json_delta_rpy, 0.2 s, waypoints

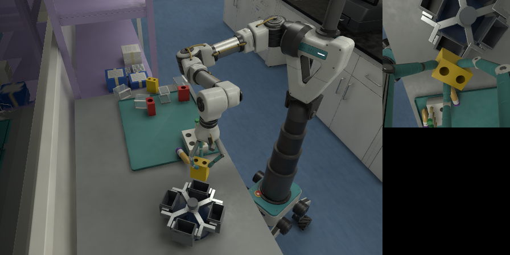R 568 -54 226, 2 -4 -100, 47 -88 5, 40, tips 0 -23 198, 23 15 199, -23 15 199. Base. Camera 1092 459 1054, -50 -56 -66, -75 66 1

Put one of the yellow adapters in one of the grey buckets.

{"arm": {"position": {"x": 11.5, "y": 21.3, "z": 0.8}, "rotation": {"roll": -0.2, "pitch": -0.3, "yaw": 1.9}, "grip": 0.14, "thumb": {"thumb_x": 0.0, "thumb_y": 14.1, "thumb_z": -3.8}, "index": {"index_x": -27.1, "index_y": -10.2, "index_z": -9.0}, "middle": {"middle_x": 25.9, "middle_y": -10.1, "middle_z": -9.0}}, "base": {"forward": 0.0, "left": -0.1, "turn_left": 0.0}}
